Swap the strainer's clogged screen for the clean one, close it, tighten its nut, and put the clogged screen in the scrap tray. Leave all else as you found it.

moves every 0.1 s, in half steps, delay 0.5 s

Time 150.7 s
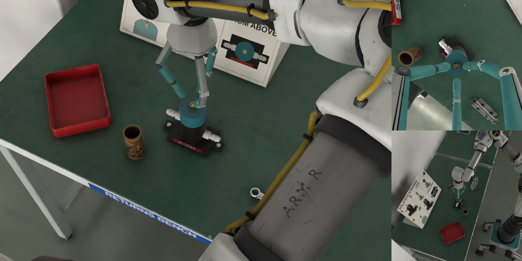C556 R499679392500600500598500482028t500480699i518510700m483510699e548576321

hold
hold
hold
R507486490t500506500i496497500m505497500
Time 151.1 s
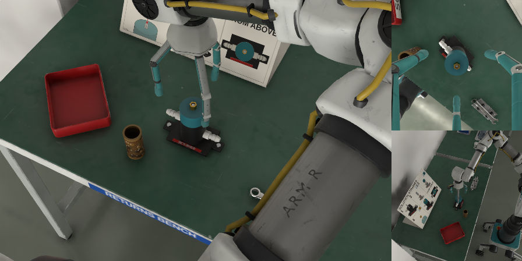C556 R499679392500600500598500482141t500422704i566538704m434538704e548576321

R519476480500496500500t500512500i491494500m510494500
R542472460500490500500t500513500i490494500m510494500
R560476441500480500500t500512500i490495500m510495500
R578486425500464500500t500513500i490495500m510494500e570504412
R587494415500450500500t500513500i490495500m510494500
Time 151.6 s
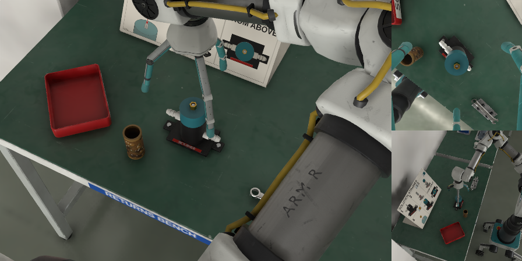C556 R499679392500600500598500482175t500404699i583548700m417548699e548576321

R593504412500434500500t500513500i491495500m510494500
R593512409499426499500t500513500i491494500m510494500
R593522412499418499500t500513500i491494500m510494500e573550395
R590530412499414499500t500513500i491494500m510494500e564550393
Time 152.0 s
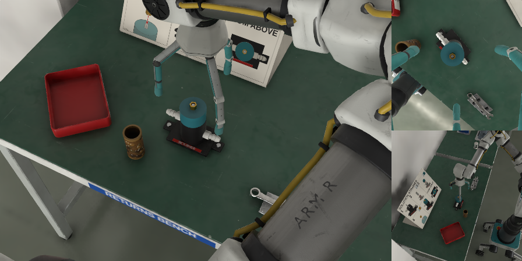C556 R504675387500600500599500487151t500419699i572541700m429541700e554575314

R587540415499414499500t500512500i490495500m510494500
R585548418499416499500t500512500i490495500m510494500
R578562425499424499500t500512491i490495500m510494500
R571572432499432499500t500512482i490494500m511494496
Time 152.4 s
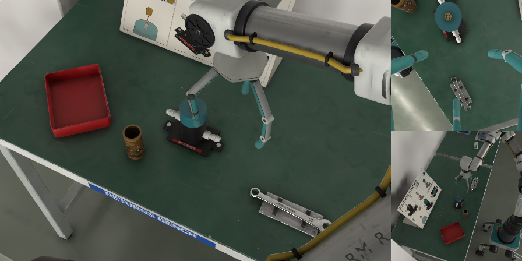C556 R520676373500600500598500520121t500436699i560535700m442533700e567578298

R555580445499446499500t500512471i490494493m511494486
R540580458499460499500t500511478i490494483m510494476e524572451
R523576473500474497500t500511487i490494472m510495473
R512568484501484499500t500509496i491495475m508496482
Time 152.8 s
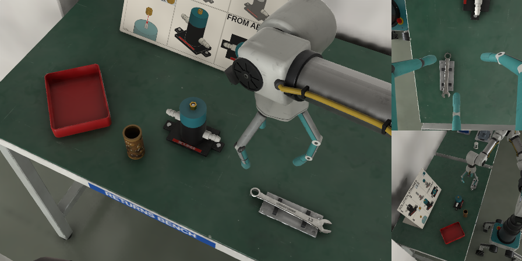C556 R535682359500600500578500563090t500453699i547528700m454526700e577587280

R505556491t500503499i491495485m508495492
R501542496t500501500i501500501m498501500
R499526499t500507497i494497496m505497496
Rt500502500i497498498m503499499
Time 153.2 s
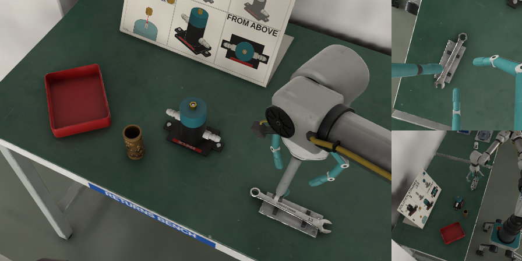C556 R545694349500600500553500585056t500470671i533519692m470517686e582598269

Rt500503499i498499498m506497498
Rt500507496i492495495m513493495
Rt500498501i498499500m500500501
hold
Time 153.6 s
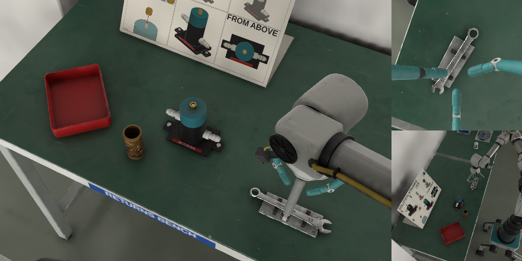C556 R548705347500600500547500588037t500477667i523513669m479512668e584605268

R499506499i503502503
R498520496503502497500
R500536494506504497500e507542481
R498546493507504496500
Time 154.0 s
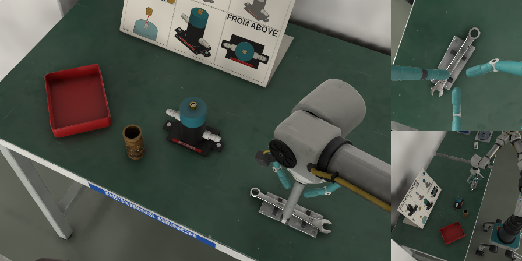C556 R548707347500600500547500588026t500483665i520511667m485509665e584606268

R498548493507504496500
R497542497506502497500
R499534499
R497526500
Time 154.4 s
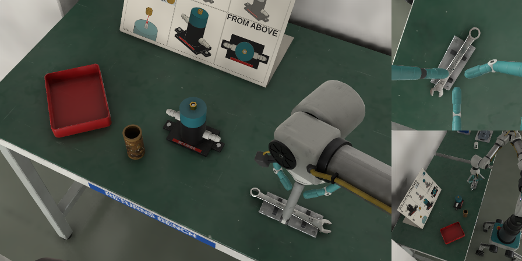C556 R548708347501600501547499588030t500479667i518511667m482511667e584608267

R497516500
R497508500
hold
R499500499
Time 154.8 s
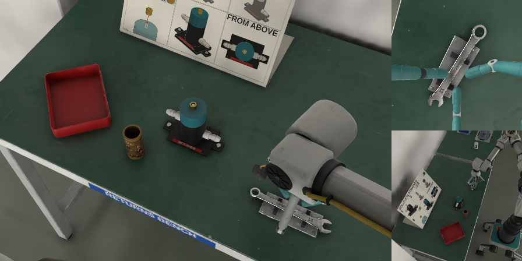C556 R548716347503600504549495587030t500479667i518511667m482511667e585614266

Ri501500501
Ri501500502
Rt500503500i499499501m502499500
Rt500505500i497498501m504497500
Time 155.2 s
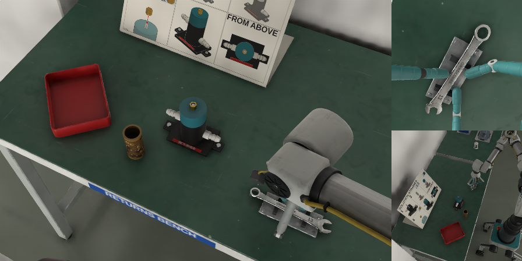C556 R548719347503600505549495587029t500479667i518511667m482511667e585615267

Rt500505500i496498501
Rt500505500i496498501m504498500
Rt500505500i496498501m504498500
Rt500499500i496497500m504498500
Ri496497500m499500500
Rt500499499i496497500
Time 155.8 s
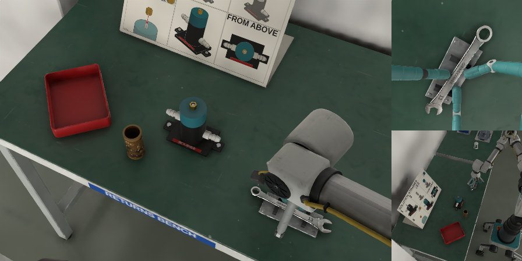C556 R548719347502600505549495587022t500483667i516509666m485508667e585615267

Ri496497500
Ri496497500
Ri495496499
Rt500504498i496497497m504498498
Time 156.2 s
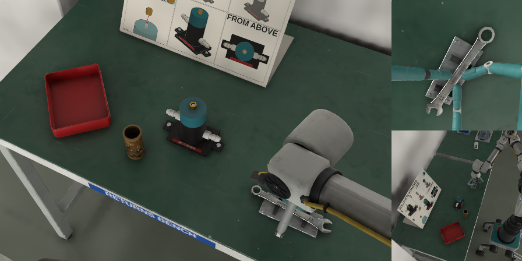C556 R548719347502600505549495587017t500483668i512507668m488507667e585615267

Rt500512493i489492491m513493493
Rt500519488i482488485m520488487
Rt500520486i481486484m518488487
R497494500t500521487i483485487m515488490
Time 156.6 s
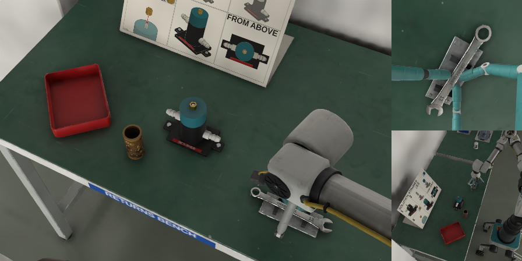C556 R548719347503600505549495587016t500483668i509506668m486508667e585615267

R497490500i484485489
R497486500
R499484499t500519489i485484489
R499486499
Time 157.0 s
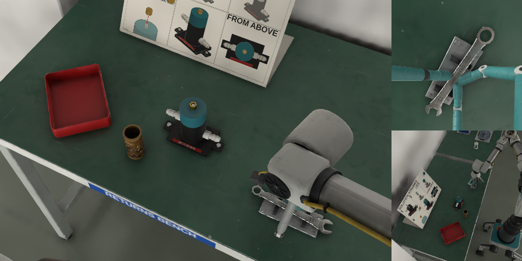C556 R548719347503600505549495587007t500485665i503505664m494505663e585615267

hold
R497494500t500520488m517489488
hold
hold
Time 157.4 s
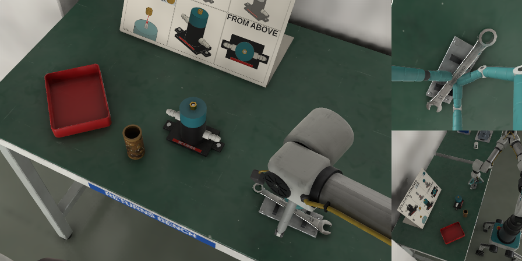C556 R548718347502600505549495587006t500486665i502505665m493505664e585615267

R497500500497500500500i486483488m517489487
R497502500494500503500
R497504500493500504500
R497504500493500504500
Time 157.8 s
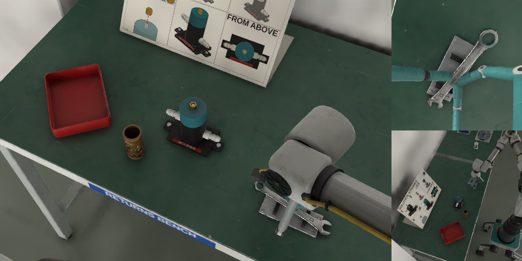C556 R548717347502600505549495587006t500485665i503505665m494505664e585614266

R497502500
hold
Ri487482488
Ri482486485
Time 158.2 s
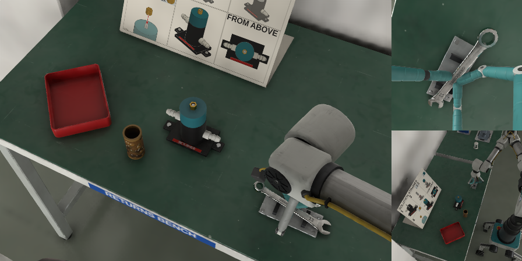C556 R548718347501600502549497587006t500485665i503505665m494505664e585614268

hold
hold
R497498500t500514493i485487486m515489487
Rt500504499i497494493m505495494
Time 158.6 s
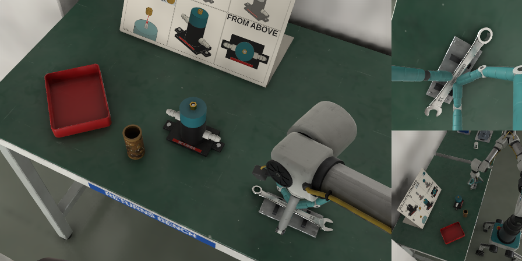C556 R548718347500600500549500587005t500487664i502505666m494505665e585614269

Rt500492505i511502499m493501499
Rt500486509i516505500m488504501
Rt500485509i518505501m485504501
Rt500493504i511503502
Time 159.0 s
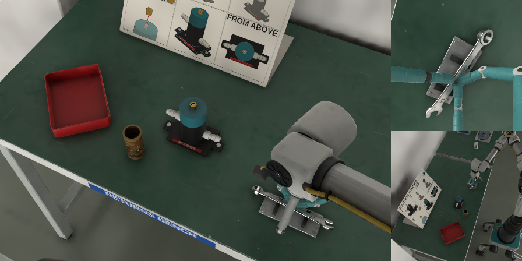C556 R548718347500600500549500587004t500491661i502506667m494507666e585614269

Rt500499501i503500501m498501501
Rt500502499i499499500m501500500
R499496499
R499492499
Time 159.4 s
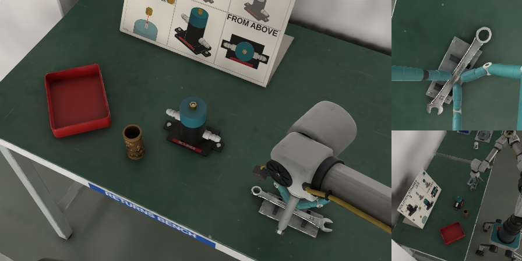C556 R548719347500600500549500587022t500481666i514509666m486509667e585614269

R499486499
R497478500
R496470499e498484493
R497462497
R499458499
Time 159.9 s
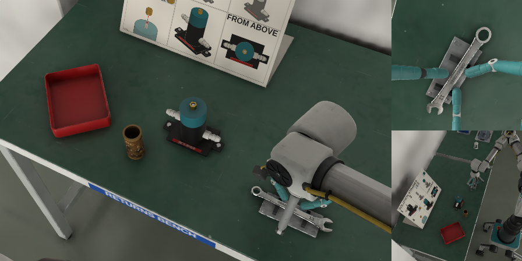C556 R548718347500600500549500587031t500479668i519511668m481511667e585614269

R499456499
R497462500
hold
hold
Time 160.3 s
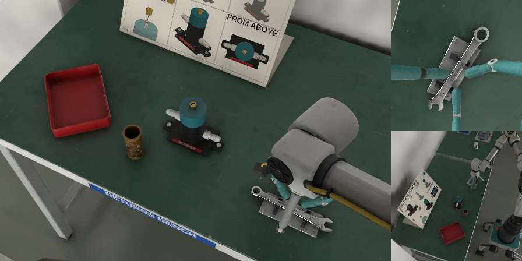C556 R548715347500600500549500587031t500479668i519511667m481511667e585612268

hold
hold
R500510500501500499500
R504526501506500497500
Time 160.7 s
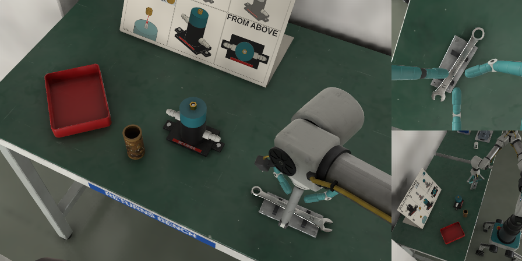C556 R548709347500600501549499587031t500479668i519511667m481511667e585609267

R503538500507500496500
R500542500507500496500
R497540500
R497534500
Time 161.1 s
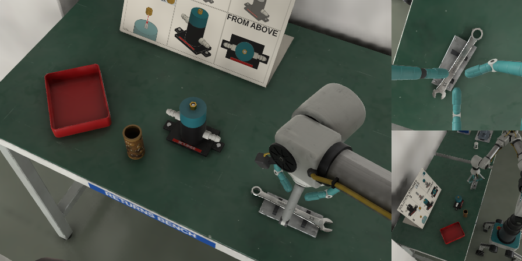C556 R548708347500600500549500587031t500479668i519511667m481511667e585609267

R499528499
R497520500
hold
R497504500
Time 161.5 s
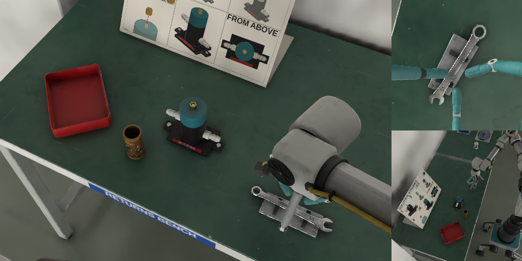C556 R549715347502600504549496587031t500479668i519511667m481511667e585613266

hold
hold
hold
hold
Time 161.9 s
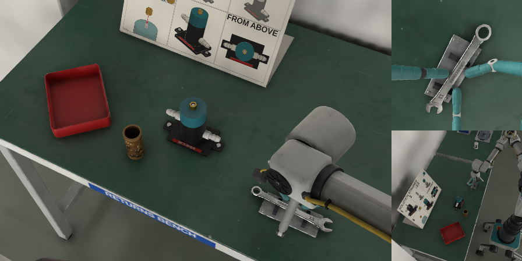C556 R549719347502600504549495587031t500479668i519511667m481511667e585615267

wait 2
Rt500505500i495498500m504498500
hold
Rt500505500i496498500m504498500
Rt500505500i496497500m504497500
Rt500501500i496497500m504497500
Ri496497500m504497500
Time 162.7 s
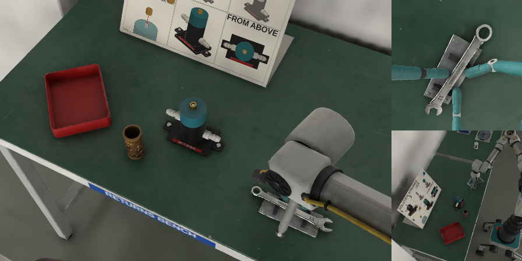C556 R549720347502600504549495587029t500480668i518510667m482511667e585615267

Rt500499499i495497500m504497500
Ri500499500m504497500
Rm505497499
Rm505497499
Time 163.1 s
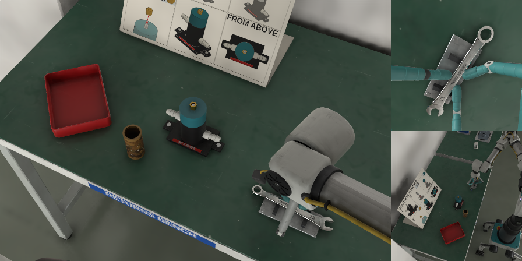C556 R549720347502600504549495587019t500485668i514508668m486508667e585615267

Ri499499499m500499499
Rt500509495i490494494m507495495
Rt500517489i482489487m515490488
Rt500522485i478487484m522486483
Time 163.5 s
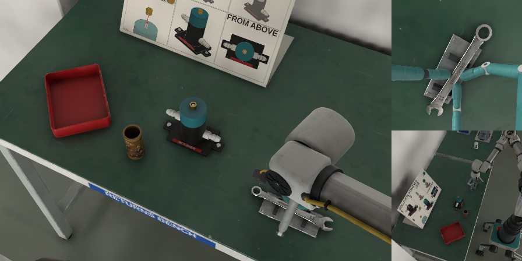C556 R549720347502600504549495587015t500482668i510506668m490506668e585615267

R499496499i484488489m517486487
R499492499m517486488
R499488499i484487489
R497484500
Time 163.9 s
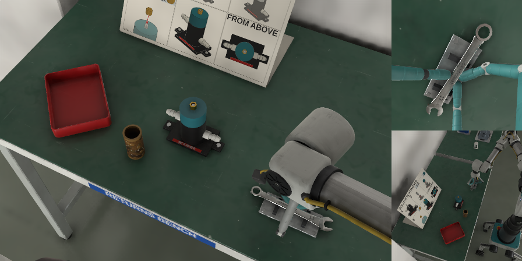C556 R549720347502600504549495587009t500483667i507505666m494505666e585615267

R497484500
hold
Rt500520488m516485488
hold
